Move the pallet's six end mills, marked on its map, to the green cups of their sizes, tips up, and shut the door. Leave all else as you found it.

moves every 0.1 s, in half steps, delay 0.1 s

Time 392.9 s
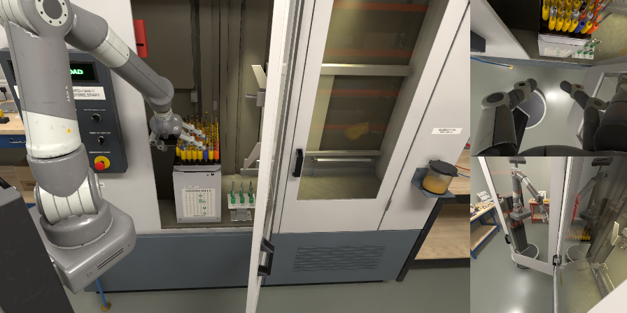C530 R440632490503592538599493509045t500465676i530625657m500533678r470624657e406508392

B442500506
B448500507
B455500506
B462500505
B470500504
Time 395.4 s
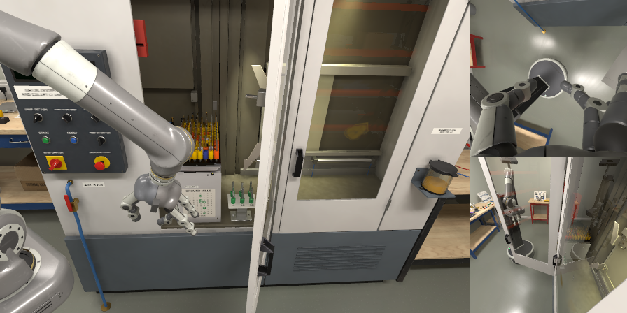C530 R447636392468593518595531511045t500465676i530625657m500533678r470624657e393510366

R548506403489504491500
R546506404490504488500
R549506404488504486500
R553506409488502484500e519506513
R569512427493492482500e536516529
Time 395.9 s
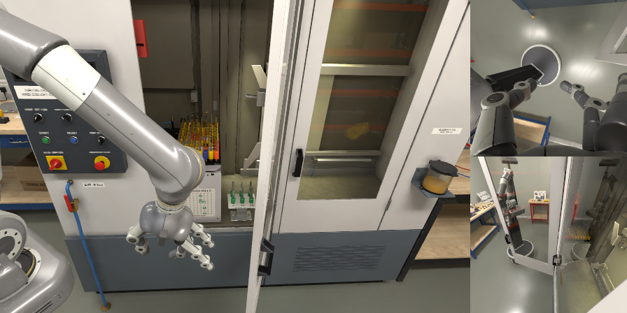C530 R460637365476596512597523505045t500465676i530625657m500533678r470624657e398511366

R586518449496482483500e557524538
R597524466498474483500e568530536
R602524475500470482500
R602524477500470482500
R602524480500472482500
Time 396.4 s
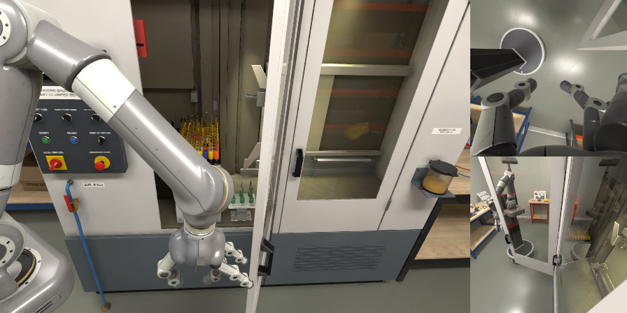C530 R483642352490599507597509522045t500465676i530625657m500533678r470624657e414518374

R603524482500470482500
R605524480503470482500
R604524479503470482500e565536489
R602524480503470482500
R601524489503468482500
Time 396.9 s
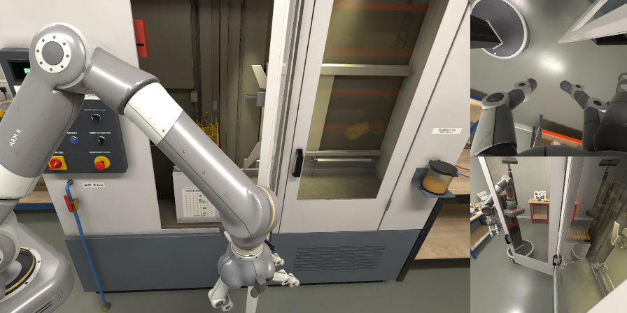C530 R509648346500600508589496546045t500465676i530625657m500533678r470624657e434528374

R598524494505468485500
R581524511511468491500
R562522531514468498500
R540516550518470506500
R524512561519472510500
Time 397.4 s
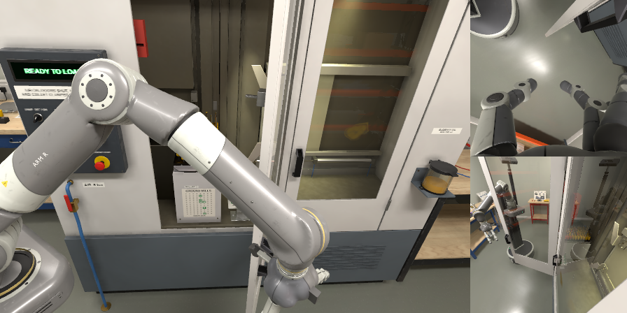C530 R534655346507599515570485570045t500465676i530625657m500533678r470624657e450539366

R514512565520474514500
R508512567520474517500
R506512569520474517500e542556490
R505512570521476519500
R504510565520478517500
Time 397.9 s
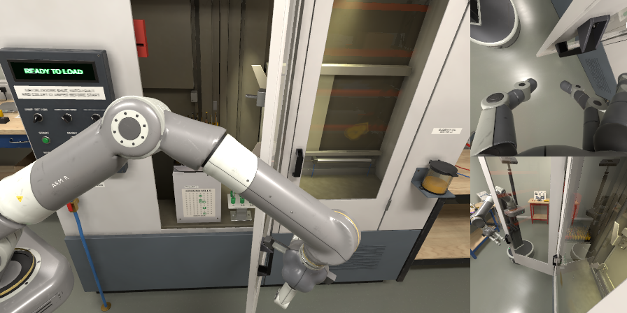C530 R539659365485593533550478584045t500465676i530625657m500533678r470624657e462552361

R504510557519480516500
R503508543513484512500
R499506530509490508500
R499502517505496503500
hold
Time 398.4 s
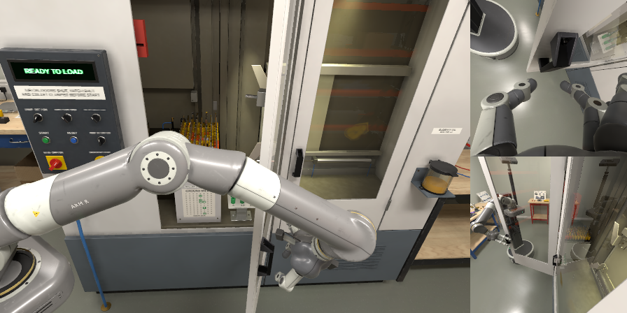C530 R539661379467585541538472588045t500465676i530625657m500533678r470624657e470567359

hold
R500500500
hold
R497498503500500503500t500502500m500497499
R495498504501500507500t500506499i500496503m500490498r500497503
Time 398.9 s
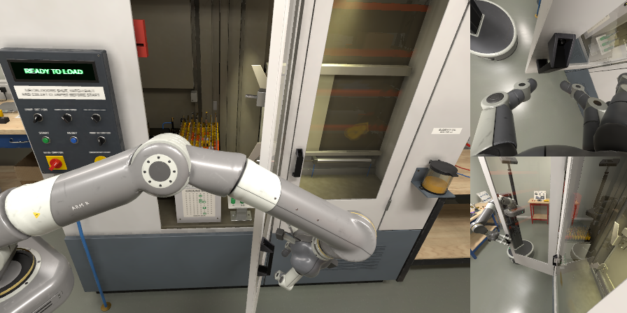C530 R539661380467584542538471588045t500465676i530625657m500533678r470624657e470568358

R492498507503500513500t500502500i500500501m500496499r500500501
R488496508504500517500t500507499i500496504m500491498r500496504
R482498510506500519500t500499500i500502498m500504501r500501499
R478502511504500517500
R475508511503498513500t500497501
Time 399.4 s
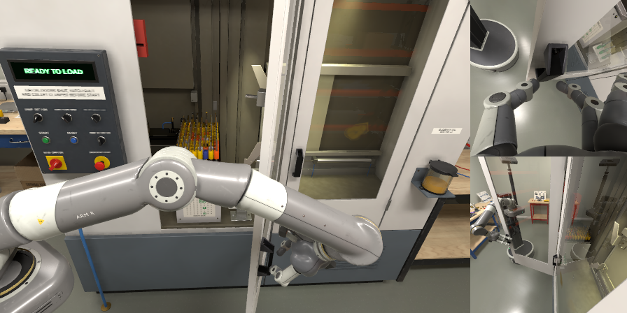C530 R536660382457578544542474587032t500470675i530623659m500525677r470622660e473574357

R477510507502500506500i500503497r500504497
R481510503i500503497
Ri500503497r500502498
hold
Ri500503497
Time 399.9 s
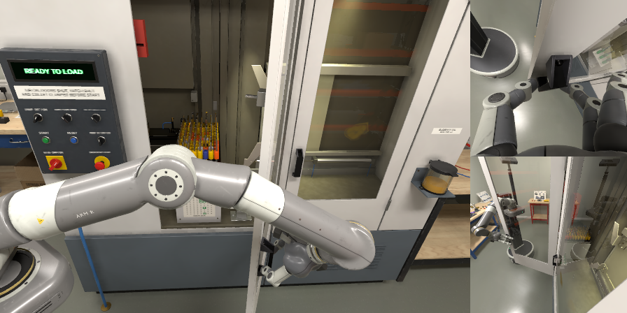C530 R531662383453575546543474587040t500467676i530618662m500530678r470625657e473573357

Ri500503497
Rt500506500i500507493m500496500
R498500501
Rm500495500
Rt500506500m500496500
Rt500505500m500496500
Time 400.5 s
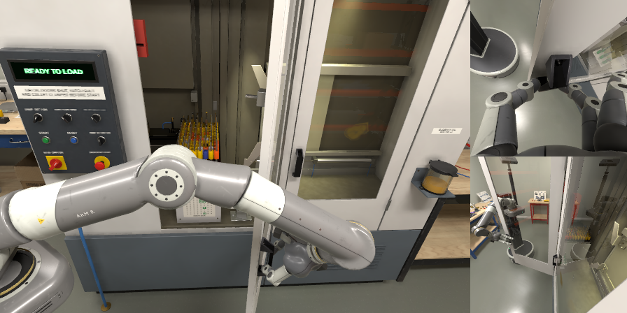C530 R531662384452575546543475587031t500472676i530618662m500527678r470625657e472573357

Rt500505500m500499500
Rt500508497i500504496m500488496r500497502
Rt500516493i500501499m500474490r500493506
Rt500523489i500497502m500464483r500493506
Rt500522490i500495504m500466484r500492506
R491498502t500523491i500495504m500465484r500492506
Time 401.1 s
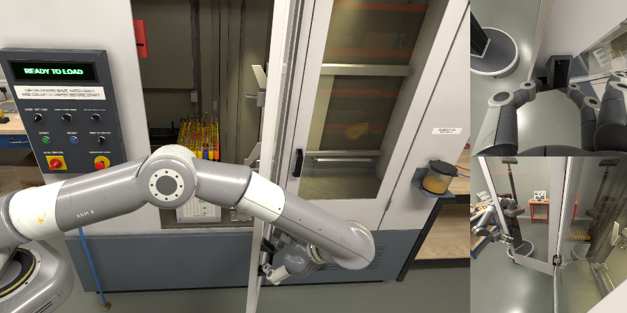C530 R531662384452575546543475587024t500476675i530616665m500523677r470619661e472573357

R474498507500504500500i500497502r500492506
R450498512500510500500i500498501r500492505e471438525
R429498519502512499500i500498501r500492505e457420532
R416498525502516499500i500497502r500492505
R409498529500518500500i500495503r500492505
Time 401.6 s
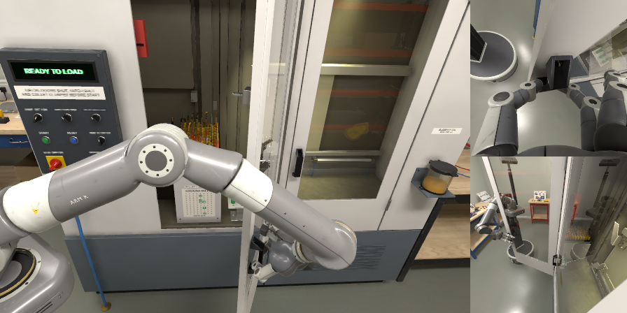C530 R522662386456575549549474584023t500477675i530609670m500523677r470607670e467562362

R404498536500518500500
R401498541500518500500
R400498544500520500500i500497501r500498501e437436531
R403498550500520500500
R406498553500518500500i500497501
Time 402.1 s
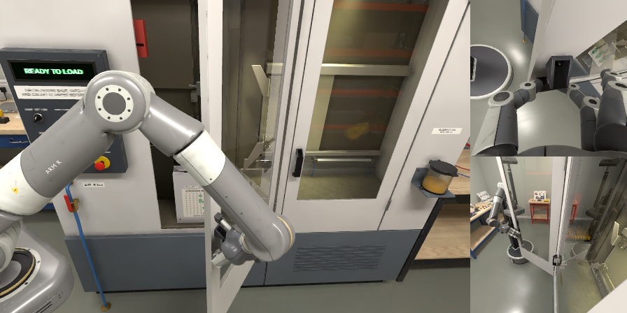C530 R496662396466575556564474573023t500476675i530603673m500523677r470599675e450540370

R408498556501518502500i500495502r500499500
R411498559501520502500
R415498563500520500500i500495502r500499500
R417498566500520500500r500497501
R418498571502520499500e436470518
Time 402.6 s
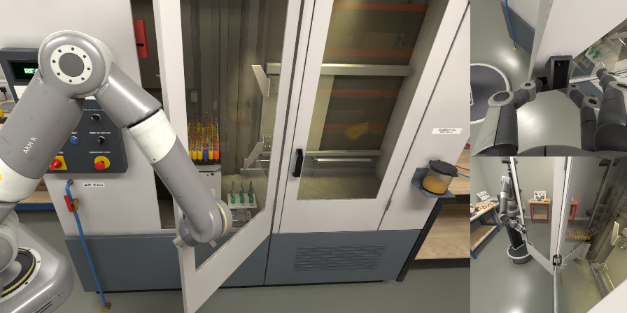C530 R473662409476575561576475560023t500476675i530597675m500523677r470598675e432527374

R421498574502518499500
R425498578502518499500
R429498580502520499500
R433498582502520499500
R436498585502520499500
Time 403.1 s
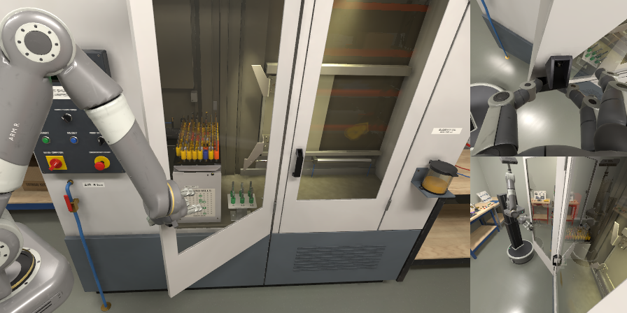C530 R449662432490576565587475543023t500476675i530595676m500523677r470595676e416520379

R438498588502520499500
R443498590502520499500
R445498593502522499500
R449498594502522499500
R455498597502520499500
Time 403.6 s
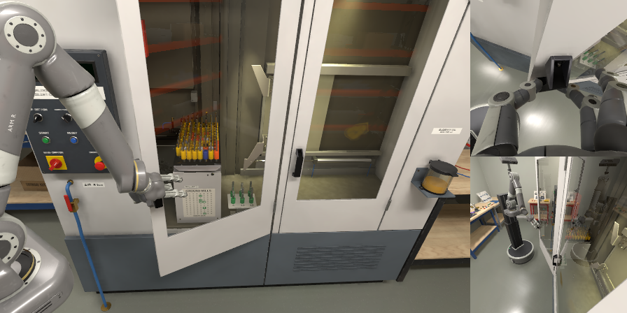C530 R432662456503576565594475524023t500476675i530595676m500523677r470595676e401519386

R458498598500520497500
R462498599500520497500
R466498598502520499500
R472500590502520499500
R477500581502516499500e422532544
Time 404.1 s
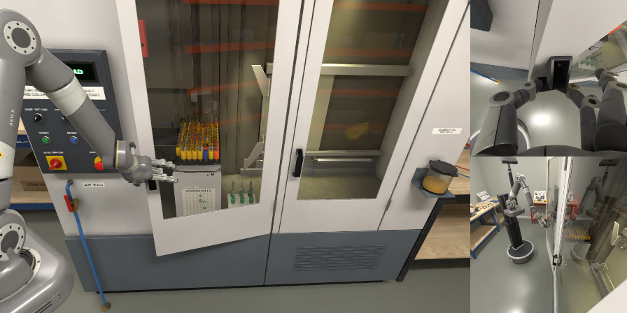C530 R420662483516576563597475505023t500476675i530595676m500523677r470595676e386523398

R484500570502514499500e422534538
R487500561500512497500e434532534
R491500550500510497500e447528527
R493500543502508499500e457526521
R495498534502506499500e468522515
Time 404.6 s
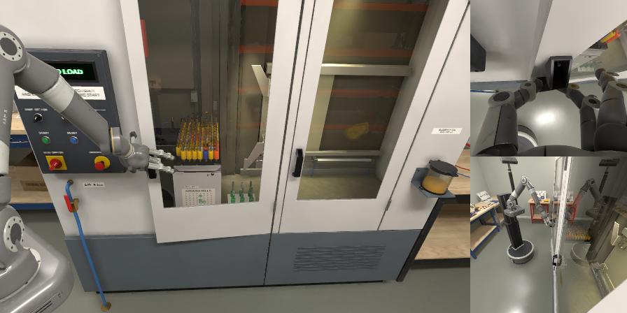C530 R415662502524576560597475492023t500476675i530595676m500523677r470595676e369531408

R497500527500504497500e476516513
R496500522500504497500
R497500518500504497500
R499500517502504499500
R501500513500504500500
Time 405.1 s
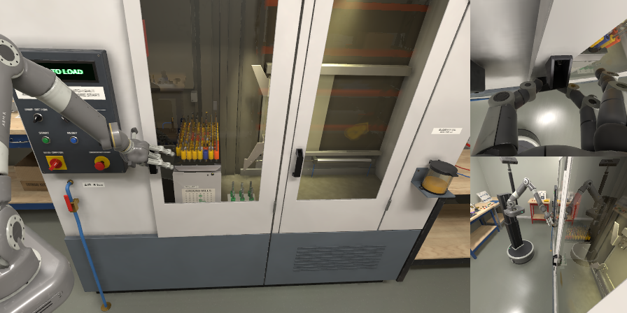C530 R414662510528575559596475487023t500476675i530595676m500523677r470595676e364536411

R500498503499502498500
hold
hold
hold
hold
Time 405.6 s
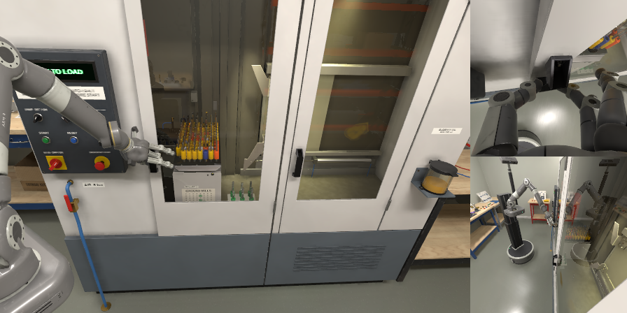C530 R414662512529575559596475485023t500476675i530595676m500523677r470595676e363537412

hold
R499498498
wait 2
R499498498502498499500t500517494m500475490
R499498498504498499500t500505499m500492498e480506501
Rt500499500m500501500
Rt500498500m500502500
R500498497t500497499m500502499
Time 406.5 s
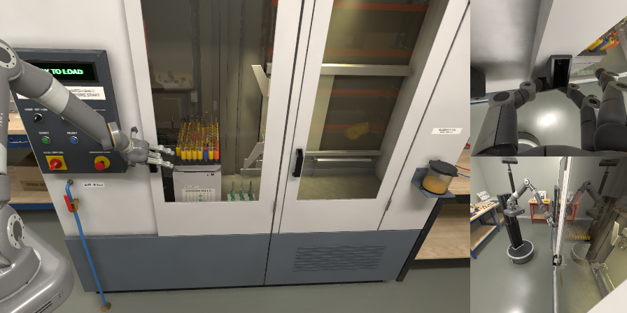C530 R414662512528574561596475486026t500475676i530595676m500525678r470595676e361537412

R502496493t500495499i500502499m500503499r500502499
R501488480t500485500i500514492m500513500r500515492e488492486
R502482466499500498500t500479500i500520489m500521500r500520489e485482476
R509474452497500500500t500474500i500518489m500525500r500520488e491472468
R517472440t500475500i500513491m500524500r500515489e496468461
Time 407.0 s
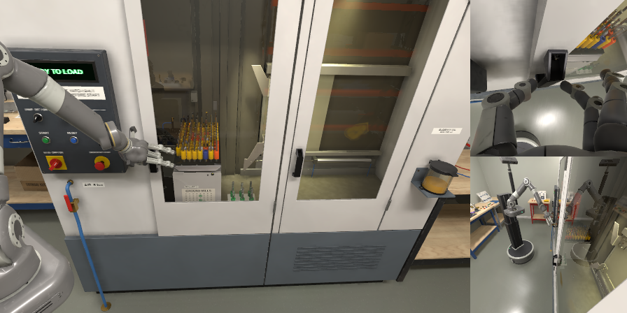C530 R414660508529574560596474486051t500463676i530607670m500537678r470607670e359535409

R533478431i500511492r500510492
R551486427i500508494m500508500
R559492430497500500500i500505496r500505496
R557496437
R543498452i500502498
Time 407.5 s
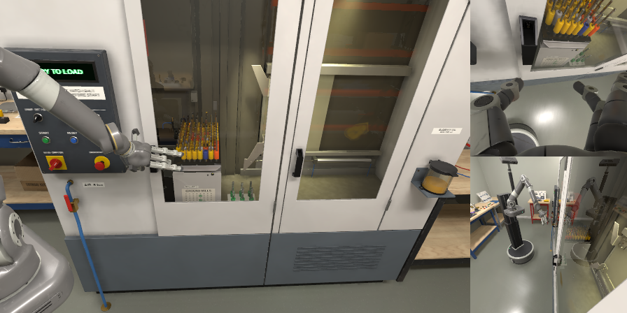C530 R424654489529575559596474486098t500439676i530623659m500560678r470623659e361527400

R528500468t500499500r500502498
R514500485
hold
R502500499
Ri500503497r500503497
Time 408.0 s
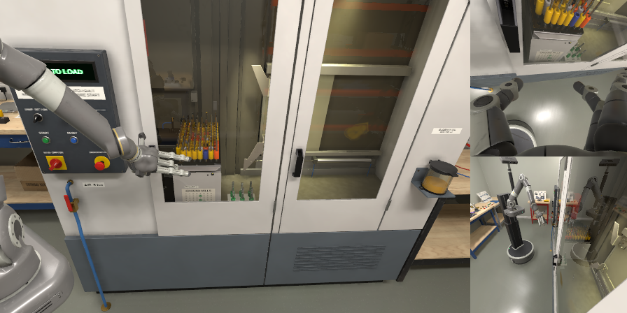C530 R431654482529575559596474487099t500438676i530623659m500560678r470623659e365525399

hold
hold
hold
R500502500
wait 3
R498498501
hold
hold
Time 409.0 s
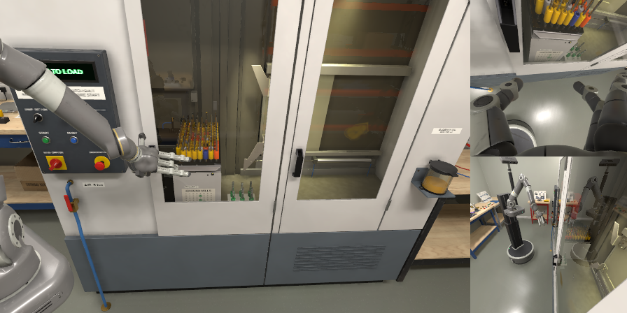C530 R431654482529575559596474486099t500438676i530622659m500560678r470622659e365526399

hold
hold
hold
hold
hold
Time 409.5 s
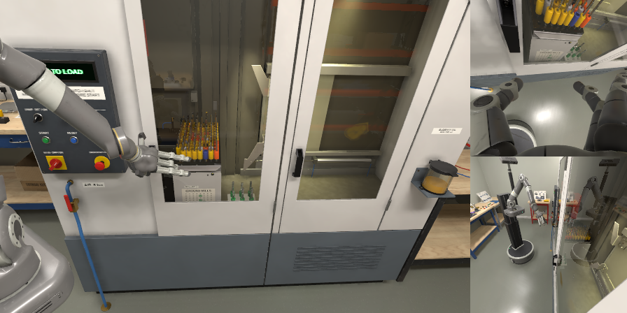C530 R431654482529575559596474486099t500438676i530622659m500560678r470622659e365526399

hold
hold
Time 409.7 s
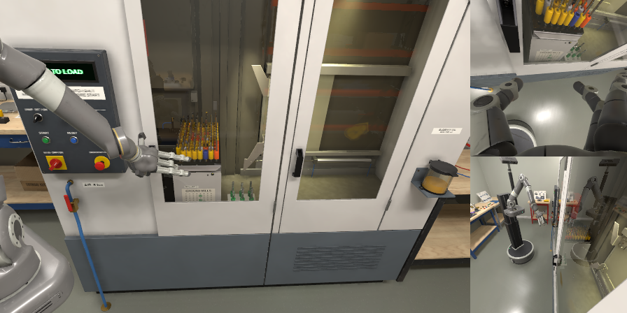C530 R431654482529575559596474486099t500438676i530622659m500560678r470622659e365526399

R502500499
done
